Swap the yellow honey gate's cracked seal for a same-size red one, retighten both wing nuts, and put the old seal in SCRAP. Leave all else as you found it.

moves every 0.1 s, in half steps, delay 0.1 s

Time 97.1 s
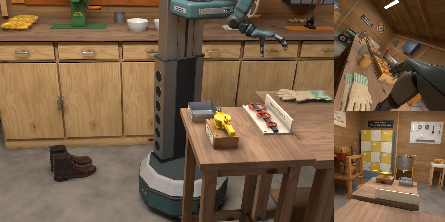C526 R634619675545588483578452460096t515488623i521606624m504606625e612503680

hold
R500500491501502502500
R500502475502506503500
R500502454501512506500
R499504436502516508500
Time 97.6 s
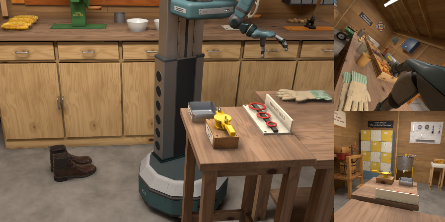C526 R634619672543589482578454458096t515488623i521606624m504606625e611502679

R493504422504520511500
R484504406506524515500
R471506399508526514500
R459506399508526514500
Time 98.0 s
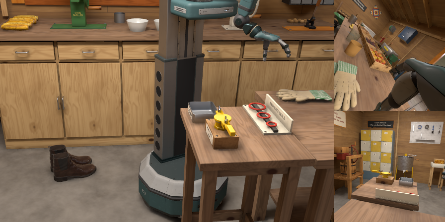C526 R631621654532593480574463444096t515488623i521606624m504606625e603496671

R453506400509526516500
R449506400511526515500
R450506407510524513500
R453506416509522511500
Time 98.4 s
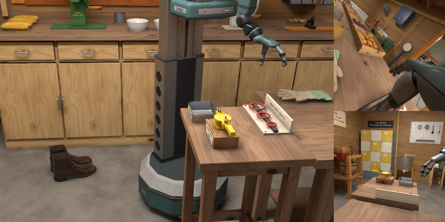C526 R621623633518597482565475428096t515488623i521606624m504606625e591491662

R461504430508516509500
R469504444506512506500
R479502463502508503500
R488500484501504502500
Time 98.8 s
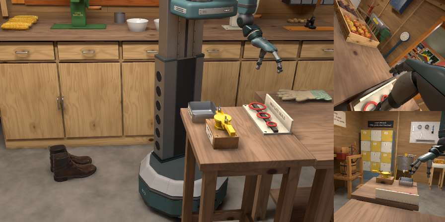C526 R614624620511598486557482420096t515488623i521606624m504606625e583489657

hold
hold
hold
Rt507504501i500503499m500501500
Rt537527501i501509496m500509499
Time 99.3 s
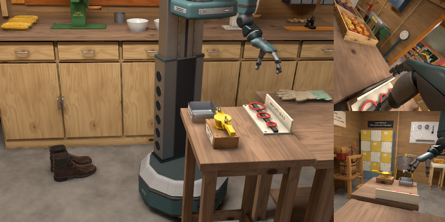C526 R613624619510598486557483420096t515488623i521606624m504606625e582489656

Rt557557487i503525486m500522495
Rt549581466i505530479m500538483
Rt509586453i504527478m500534480
Rt485560465m500521484
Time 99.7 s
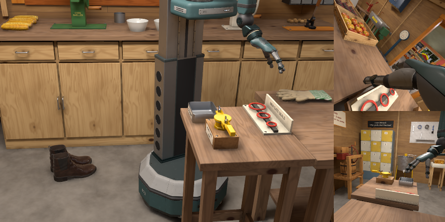C526 R613624619510598486557483420073t575542611i524627613m504631619e582489656

Rt479530483i501505495m500508492
Ri499500500m500501499
Rt495494506i493477518m500479514
Rt492479512i490443526m500426519
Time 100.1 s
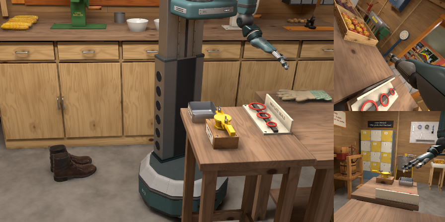C526 R613624619510598486557483420029t560601576i526639603m504652604e582489656

Rt483465510i494422518m501400484
Rt471457499i498440505m502423454
Rt473463492i501469498m501468455
Rt482477495i500491498
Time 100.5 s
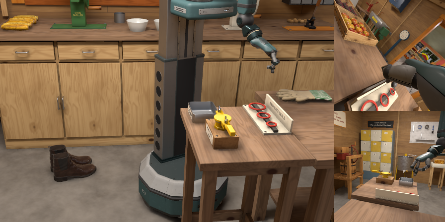C526 R613624619510598486557483420000t541568587i517562628m505549596e582489656

Rt491490498i500496499m501499494
Rt496498498i500496499
Rt497499499i500496499 B499500497
Rt498499498 B497500491
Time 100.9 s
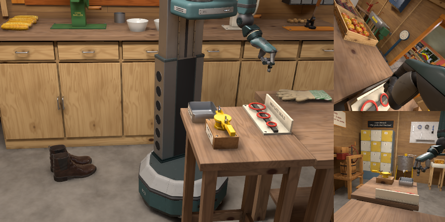C526 R613624619510598486557483420000t523545582i517551626m506543574e582489656

Rt499499499 B493500481
B490500470
B486500461
R497500499 B483501452
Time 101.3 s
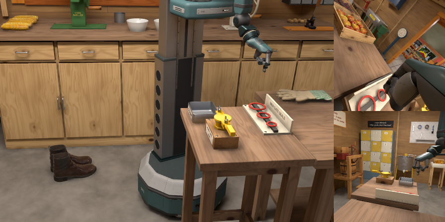C526 R606624618509598485553483417000t521544580i517548625m506543574e577489656

B481501444
B479501438
B476501434
B474502428
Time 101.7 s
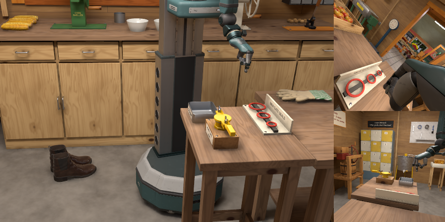C526 R584624615507598484539483409000t521544580i517548625m506543574e562489657

R498498501 B473502423
B472502420
B472502420
B471502418
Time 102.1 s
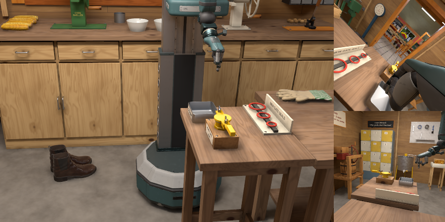C526 R554624617503598483517483403000t521544580i517548625m506543574e542489664

B471502419
B472502421
B474502424
B475502428
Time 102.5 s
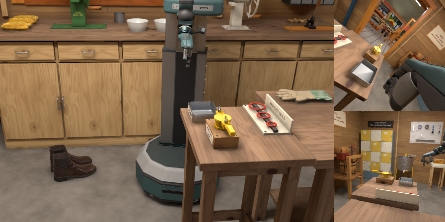C526 R523624627499598483493483402000t521544580i517548625m506543574e522489675

B476502434
B478502441
B481501448
B484501456
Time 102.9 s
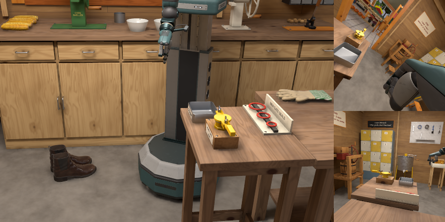C526 R499624641495598483473483405000t521544580i517548625m506543574e508489688

B488501464
R502500499 B491501472
B494501482
B497501492
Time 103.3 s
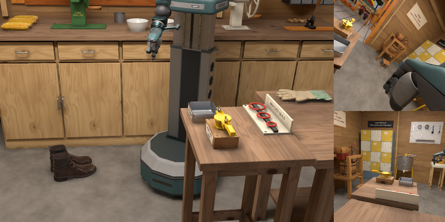C526 R487624651494598484463483409000t521544580i517548625m506543574e502489697

B503501496
B512501493
R499502498 B523500486
B533500478
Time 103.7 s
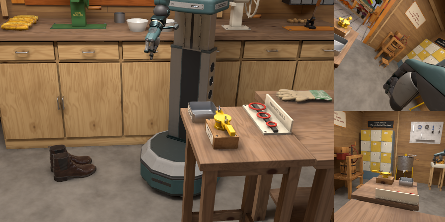C526 R485623651493598484462482409000t521544580i517548625m506543574e500489696

B541499472
B549499468
R497500499 B556498465
B562498462
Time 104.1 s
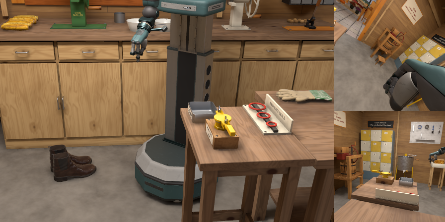C526 R468624640492598484455482412000t521544580i517548625m506543574e486489684

B566498460
B568497459
B568497458
B568497460
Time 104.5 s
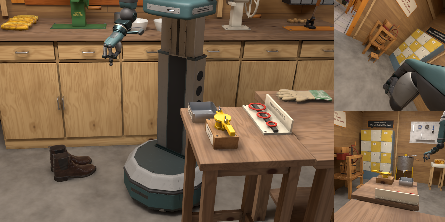C526 R439624624490598486446483418000t521544580i517548625m506543574e462489667

B566497463
B562497465
B556498469
B550498473
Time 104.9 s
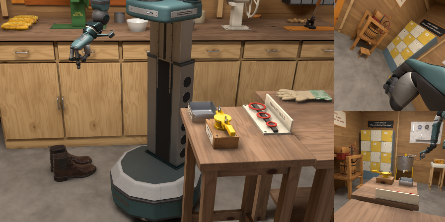C526 R407624612489599487436483425000t521544580i517548625m506543574e435489652

B542498477
B533499482
R503498501 B523499489
B512499494
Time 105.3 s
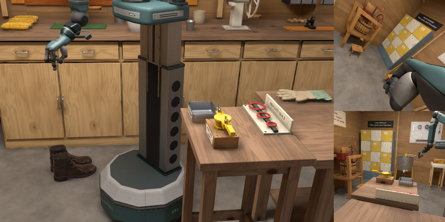C526 R385624606488599488431483430000t521544580i517548625m506543574e417489644

R504498503 B505499499
B505499505
B510499510
B517500516
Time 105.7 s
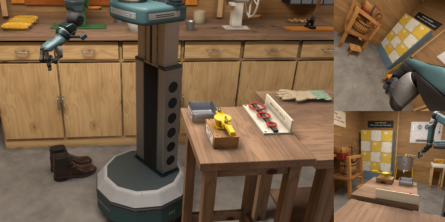C526 R383623605488598487431483430000t521544580i517548625m506543574e413489641

B524500522
B530500527
B535500532
B540501538
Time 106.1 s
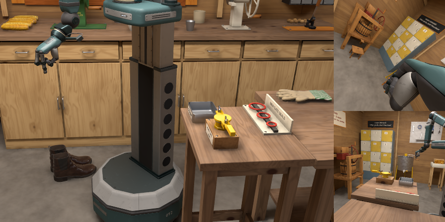C526 R380624594489598487435483426000t521544580i517548625m506543574e409489632

R501500497 B546502544
B551502547
B555502549
B559503552
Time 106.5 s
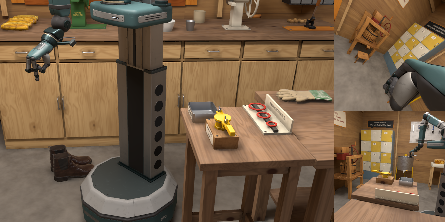C526 R379623571490598486444483419000t521544580i517548625m506543574e403489612

B563503557
B566504559
B568504561
B571505562
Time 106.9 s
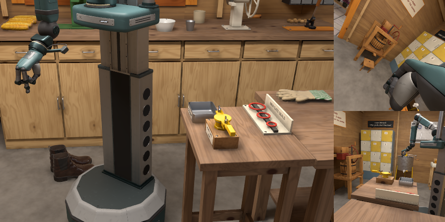C526 R382624539493598484457483411000t521544580i517548625m506543574e399489584

B573505562
B574505562
B575505562
B574505563
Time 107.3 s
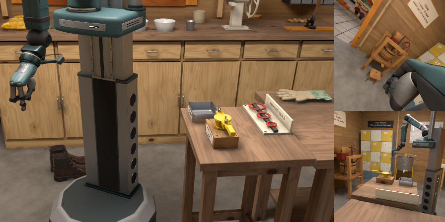C526 R392624503496598483475483405000t521544580i517548625m506543574e400489550

B574505562
R503500501 B573505561
B571505559
B569504557
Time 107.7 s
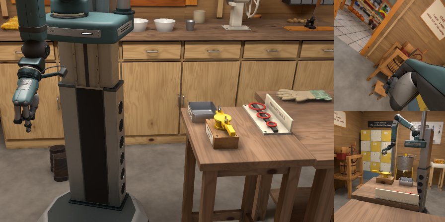C526 R408624468499598483494483402000t521544580i517548625m506543574e407489516

B567504555
B564504554
R500500500 B561504551
B557503546
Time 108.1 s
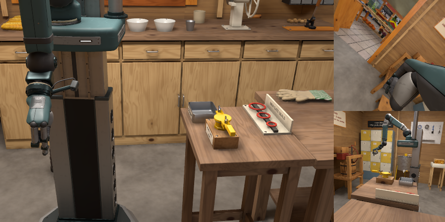C526 R429624440502599483511483402000t521544580i517548625m506543574e419489488

B552503543
B547503540
B542502535
B537502529
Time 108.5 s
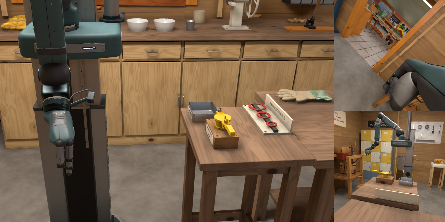C526 R448624421505599483525483405000t521544580i517548625m506543574e432489467

B532502525
B526501519
R498498501 B520501512
B514501509
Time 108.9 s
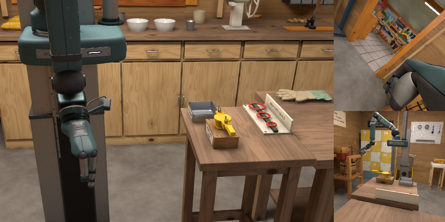C526 R462624410506599484533483407000t521544580i517548625m506543574e442489454

B507501505
B502501503
B500501508
B501501517
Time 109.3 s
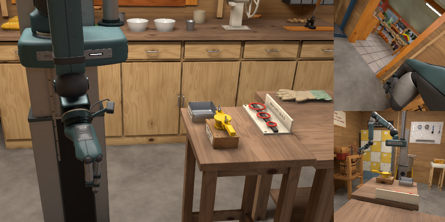C526 R464624407506599484534483407000t521544580i517548625m506543574e444489451

B502501526
B503501532
R501500502 B504501539
B504501545
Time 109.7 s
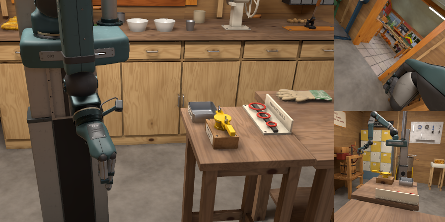C526 R472624410507598484540483410000t521544580i517548625m506543574e449489452

B505501551
B505501557
B506501563
B506501568
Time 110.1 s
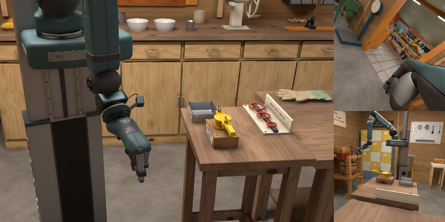C526 R491624418510598486553483417000t521544580i517548625m506543574e462489456

R501500502 B506501572
B506501575
B507502579
B507502581
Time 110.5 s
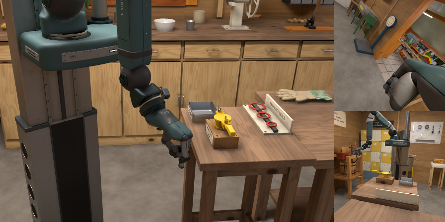C526 R514624434513598488570483431000t521544580i517548625m506543574e477489465

B507502582
B507502582
B507502583
B507502581
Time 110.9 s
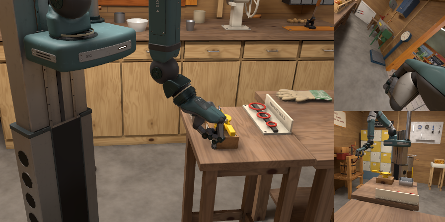C526 R536624458515598492585483450000t521544580i517548625m506543574e493489479

B506502580
B506502577
B506502575
B506502571
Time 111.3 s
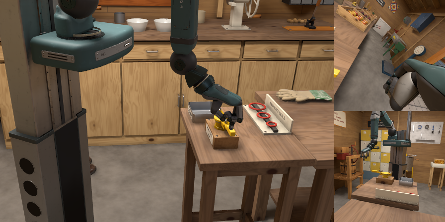C526 R551624485517598495594483472000t521544580i517548625m506543574e504489495

B505502566
B504502560
R500500500 B503502555
B503502549
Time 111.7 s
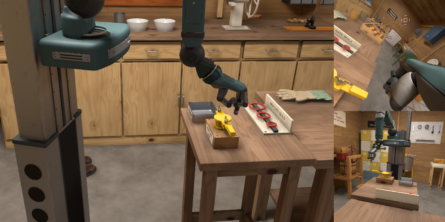C526 R559624511517598499598483491000t521544580i517548625m506543574e511489511

B503502543
B502502536
B501502528
R499498498 B500502520
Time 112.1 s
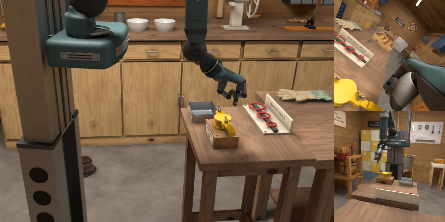C526 R561624527517598501598483504000t521544580i517548625m506543574e513489521

B500502512
R501500497
hold
R500500500
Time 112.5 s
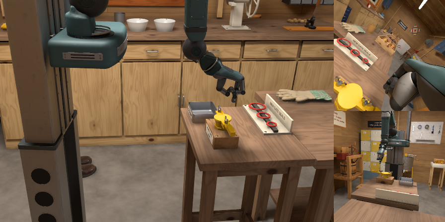C526 R560624532517598501598483508000t521544580i517548625m506543574e513489524

hold
hold
hold
hold
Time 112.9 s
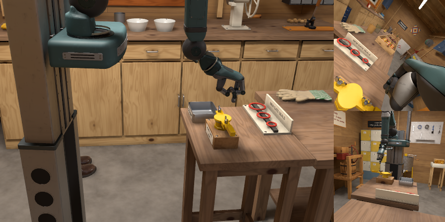C526 R560624532517598502598483508000t521544580i517548625m506543574e513489524

R493510495500500496500 B500500500
R483522491500502491500
R477536488501502486500
R473540485502504483500
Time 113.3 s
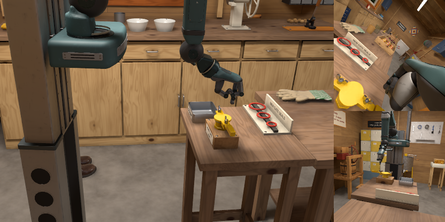C526 R559626531520598501598480507000t521544580i517548625m506543574e515492524

R474536487501502486500
R482524492500502491500
R491512496
R497504499501500497500
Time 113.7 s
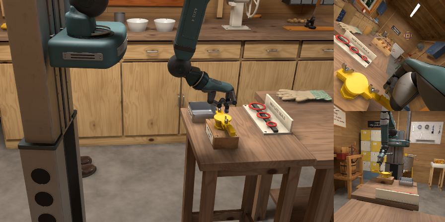C526 R554633529530595502595470506000t521544580i517548625m506543574e522503523

R500500500
R502500499500500500500
hold
R503500501
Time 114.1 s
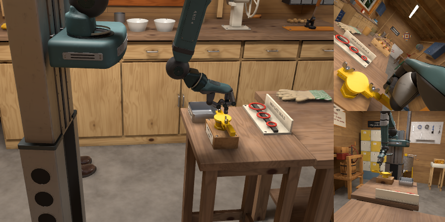C526 R554633528531595502595469505000t521544580i517548625m506543574e522504523

R513508511500498500500
R524518523500494500500
R526530527500494500500
R521536521500496500500
